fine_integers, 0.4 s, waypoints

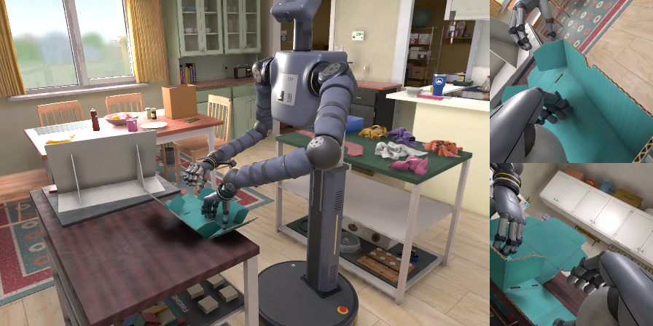R 456 -151 877, 58 46 -67, 52 42 74, 50, tips 15 14 124, 21 79 125, 4 79 126, -13 80 122, -27 82 109. L 465 85 837, 14 -1 -99, -4 100 -1, 77, tips 14 0 124, 21 -93 125, 4 -92 125, -12 -92 121, -27 -94 107. Base. Camera 901 1135 1468, -44 -83 -34, -88 47 -2
45614,-15120,87712,11140,23382,10322,4969,1495,1442,12444,2092,7910,12522,397,7913,12564,-1254,7983,12168,-2728,8184,10944,46510,8491,83661,-558,29958,-157,7737,1362,-7,12370,2054,-9317,12475,365,-9172,12494,-1224,-9250,12147,-2741,-9397,10745,0,0,0

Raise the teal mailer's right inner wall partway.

43910,-17569,83612,14532,21235,9161,5008,1498,1386,12458,2148,7933,12523,402,7970,12585,-1256,8020,12172,-2725,8182,10946,46490,8650,82348,-962,30019,-227,7381,1516,-242,12392,2091,-9108,12511,366,-9213,12494,-1221,-9267,12146,-2734,-9417,10748,-4,-1,1
